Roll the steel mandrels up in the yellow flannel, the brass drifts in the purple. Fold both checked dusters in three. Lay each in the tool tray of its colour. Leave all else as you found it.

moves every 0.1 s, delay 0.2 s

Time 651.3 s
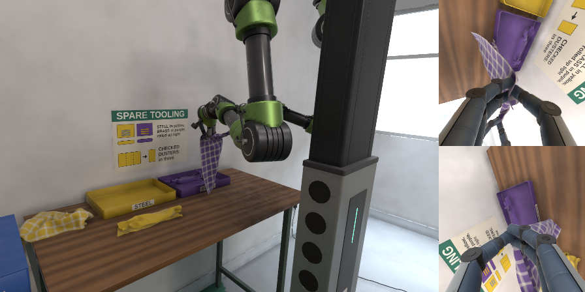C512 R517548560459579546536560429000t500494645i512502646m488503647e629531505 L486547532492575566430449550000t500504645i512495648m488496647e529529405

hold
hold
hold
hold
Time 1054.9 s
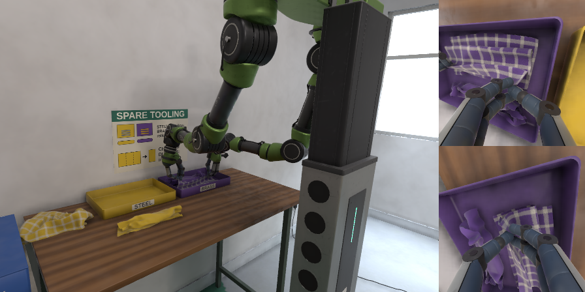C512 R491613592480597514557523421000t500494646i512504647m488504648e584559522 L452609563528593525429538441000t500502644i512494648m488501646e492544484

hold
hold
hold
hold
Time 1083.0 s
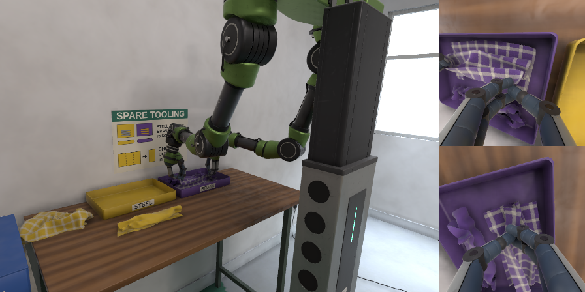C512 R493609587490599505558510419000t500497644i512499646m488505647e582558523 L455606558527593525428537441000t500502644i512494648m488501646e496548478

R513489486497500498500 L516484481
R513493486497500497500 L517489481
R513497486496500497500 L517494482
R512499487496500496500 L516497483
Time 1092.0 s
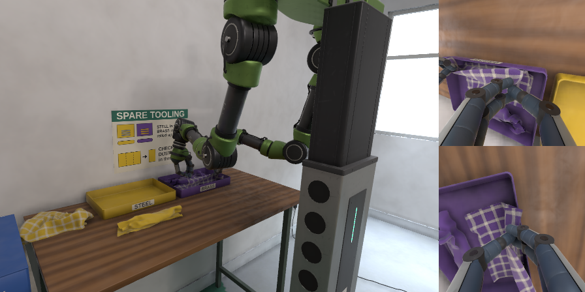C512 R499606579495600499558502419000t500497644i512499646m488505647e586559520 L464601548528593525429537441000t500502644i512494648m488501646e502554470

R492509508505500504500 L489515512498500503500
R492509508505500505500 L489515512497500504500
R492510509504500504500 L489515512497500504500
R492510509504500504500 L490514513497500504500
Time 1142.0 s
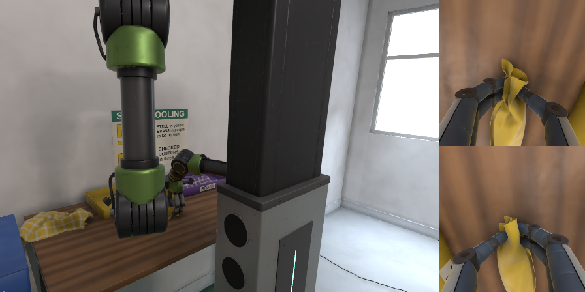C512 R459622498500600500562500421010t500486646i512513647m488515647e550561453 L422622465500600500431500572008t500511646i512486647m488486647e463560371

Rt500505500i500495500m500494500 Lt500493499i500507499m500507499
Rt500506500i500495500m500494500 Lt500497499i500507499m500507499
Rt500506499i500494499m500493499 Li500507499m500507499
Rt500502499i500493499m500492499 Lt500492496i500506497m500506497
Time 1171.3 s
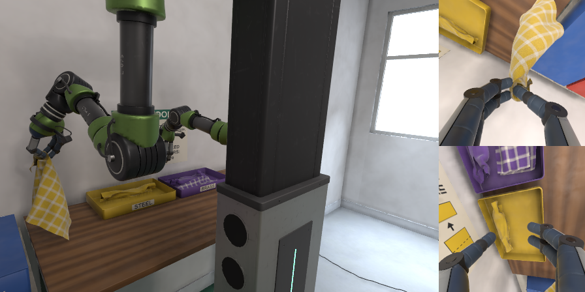C512 R438576537473596509555524420049t500466645i512533647m488533647e531534464 L369550446461582542448518417000t500510644i512494647m488493646e459535383

R512499489497500501500 L517484503492519510500
R508499492 L513489502494514507500
R505500495
R502500498499500500500
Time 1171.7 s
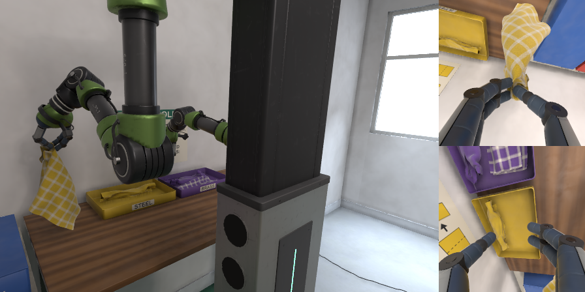C512 R441576533471595506554522419049t500466645i512533647m488533647e535535462 L374545447461581543430504429000t500510644i512494647m488493646e463535379

hold
hold
hold
R501499499
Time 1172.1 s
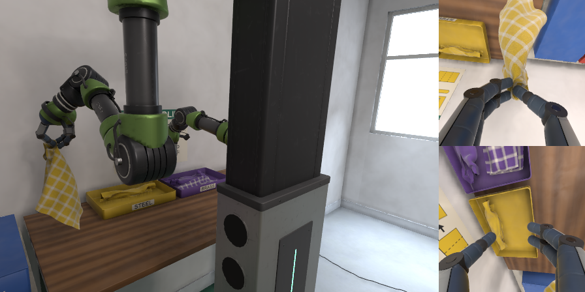C512 R441576532471596505554521419049t500466645i512533647m488533647e535535462 L375544447461581544427501432000t500510644i512493647m488493646e464535378

hold
hold
hold
hold
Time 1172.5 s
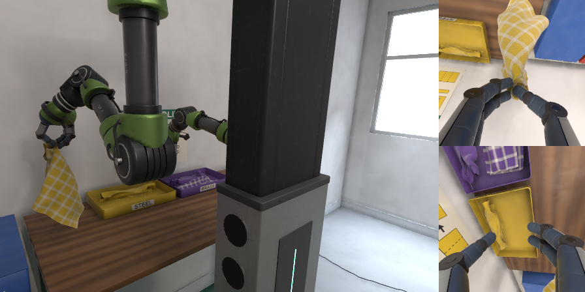C512 R442576532471596505554521419049t500466645i512533647m488533647e535535462 L375544447461581544427501432000t500510644i512493647m488493646e464535378

R504499496499500501500 L506497501498506503500
R508499493498500501500 L512494503495511505500
R511499490497501501500 L517492505493516507500
R512499488497501502500 L519491505492517508500
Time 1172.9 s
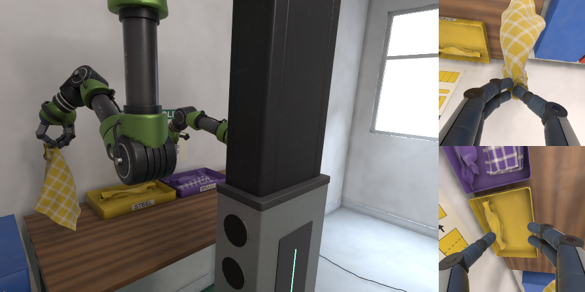C512 R442576532471595505554521419049t500466645i512533647m488533647e536535461 L376544448461581544425500434000t500510644i512493647m488493646e465535377

R513500488497501502500 L520492507492518509500
R512500488497500502500 L520492507492518509500
R512500489497500501500 L520493509492519509500
R512500489497500501500 L520492509492519508500
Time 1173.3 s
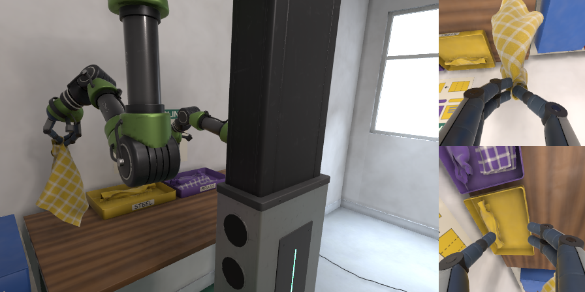C512 R445576528469595502553519418049t500466645i512533647m488533647e539535458 L381541450462581544415487450000t500510644i512493647m488493646e467534372

R512499488497500501500 L520493510492519508500
R512499488497500501500 L521493511492519509500
R512499488497500501500 L522494511492519509500
R512499488497500502500 L523494512492519509500
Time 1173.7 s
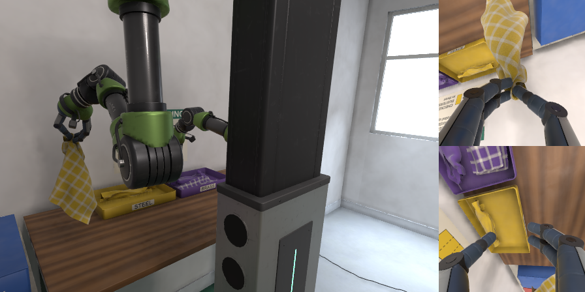C512 R449576525468595499553517417049t500466645i512533647m488533647e543535455 L388539453464582544408475470000t500510644i512493647m488493646e469533368

R512500488497500502500 L523494513492519509500
R512500489497501502500 L524494514492520509500
R512500489497501501500 L524494515491520509500
R512499489497500501500 L524495515491520509500
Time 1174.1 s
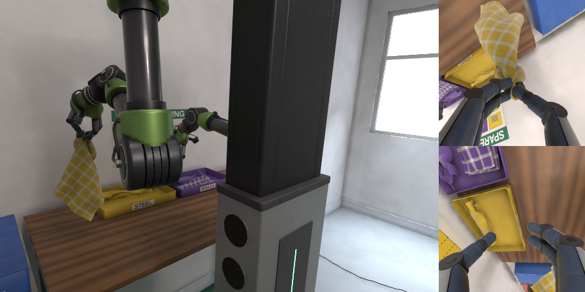C512 R452576521466594496553516416049t500466645i512533647m488533647e546535452 L395537457464582544407464492000t500510644i512493647m488493646e469533364

R512499489497500501500 L524496516490520509500
R512500488497500502500 L524496516490520509500
R511499488497500502500 L525497517490521509500
R512499488497500502500 L526497518490521509500
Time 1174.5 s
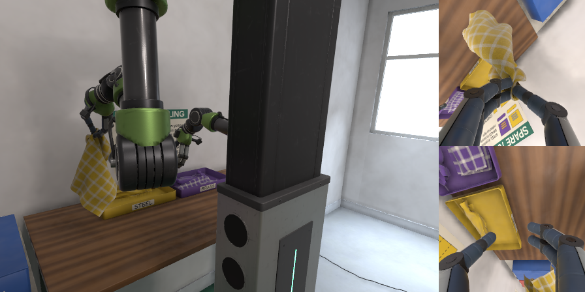C512 R456576518465593493552513416049t500466645i512533647m488533647e549535449 L402536462465583543412455516000t500510644i512493647m488493646e468532362

R512500488497500501500 L526497519489521509500
R512500488497501501500 L525497519489521509500
R511500489497501501500 L524498519489519508500
R509500491497500501500 L521498517490517507500
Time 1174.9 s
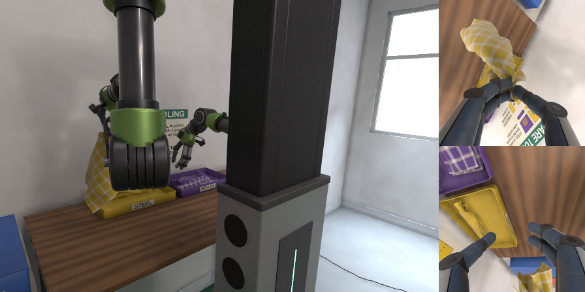C512 R459576514463592490552512415049t500466645i512533647m488533647e553534446 L410535467466585541424450541000t500510644i512493647m488493646e465533363

R507499493498500501500 L517499513492513506500
R506499495 L512499509494510504500
R504499496 L508499505
hold
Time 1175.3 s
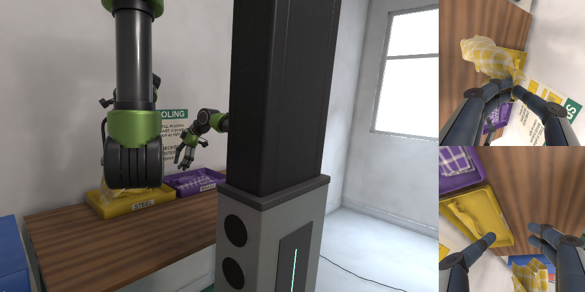C512 R462576511462592488551510415049t500466645i512533647m488533647e555533444 L417535473466586538437450559000t500510644i512493647m488493646e463533365

hold
L501499499500501500500
hold
hold
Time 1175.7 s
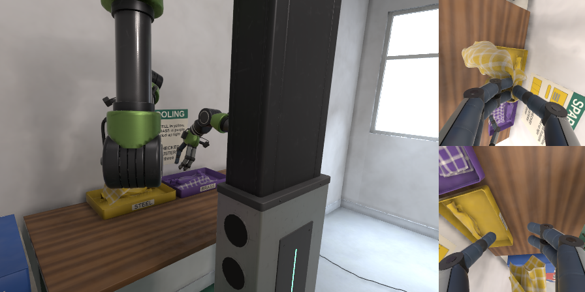C512 R462576511462592488551510414049t500466645i512533647m488533647e555533443 L418535474467587537439450562000t500510644i512493647m488493646e462534366

hold
hold
hold
hold
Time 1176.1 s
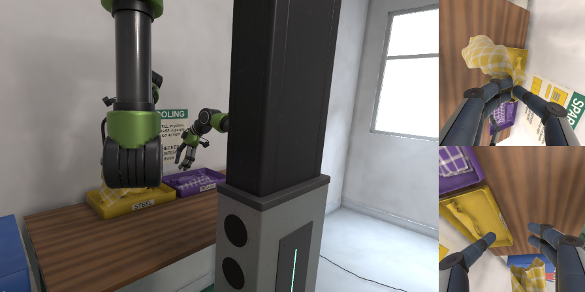C512 R462576511462592488551510414049t500466645i512533647m488533647e555533443 L418535474467587537440450562000t500510644i512493647m488493646e462534366

hold
hold
hold
hold
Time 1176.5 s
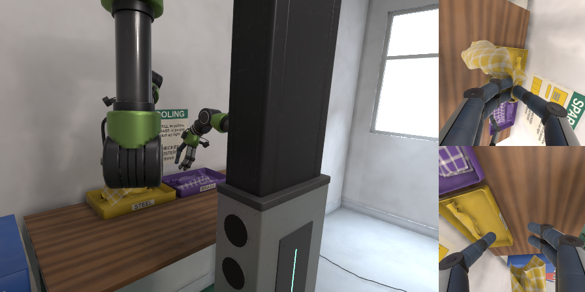C512 R462576511462592488551510414049t500466645i512533647m488533647e555533443 L418535474467587537440450562000t500510644i512493647m488493646e462534366

hold
hold
hold
hold
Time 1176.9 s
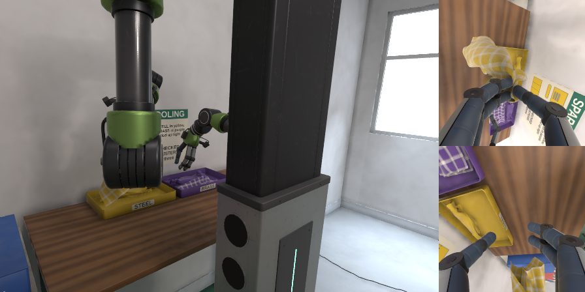C512 R462576511462592488551510414049t500466645i512533647m488533647e555533443 L418535474467587537440450562000t500510644i512493647m488493646e462534366

hold
hold
hold
hold
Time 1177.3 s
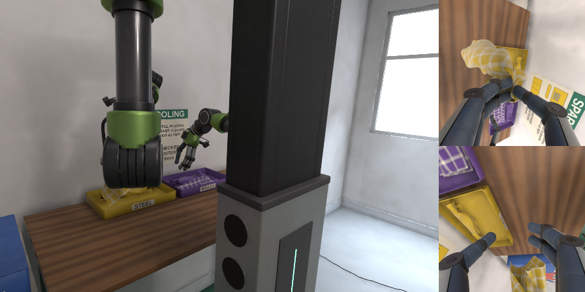C512 R462576511462592488551510414049t500466645i512533647m488533647e555533443 L418535474467587537440450562000t500510644i512493647m488493646e462534366

hold
hold
hold
hold
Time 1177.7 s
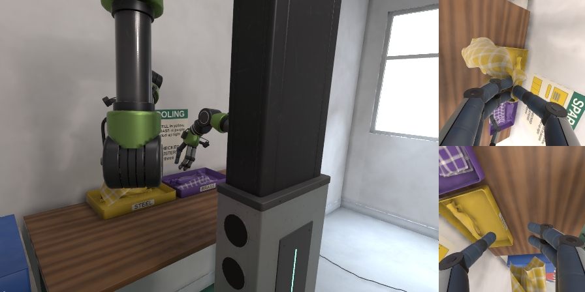C512 R462576511462592488551510414049t500466645i512533647m488533647e555533443 L418535474467587537440450562000t500510644i512493647m488493646e462534366

hold
hold
hold
hold
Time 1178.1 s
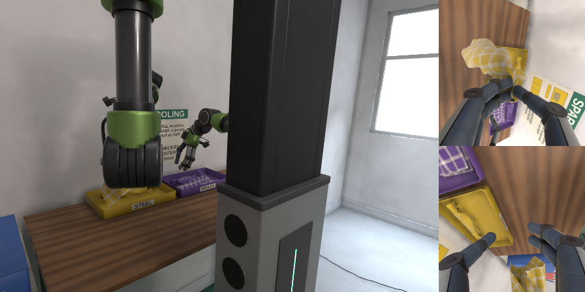C512 R462576511462592488551510414049t500466645i512533647m488533647e555533443 L418535474467587537440450562000t500510644i512493647m488493646e462534366

R500500499500503503500 L501499500
R500500498500505506500 L502497501
R500499498500509511500 L504495501
R500499497500512514500 L505494502
R499499497500513517500 L506493502
R499499496500513518500 L506493502
